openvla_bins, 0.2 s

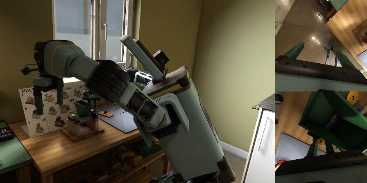R -294 118 1274, -7 96 28, -100 -7 -2, 24. L -337 57 765, -7 96 28, 23 -25 94, 110. Base. Camera 627, 7 -96 -28

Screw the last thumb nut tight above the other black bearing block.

128 128 128 122 208 151 39 128 128 128 128 128 128 255 128 128 128
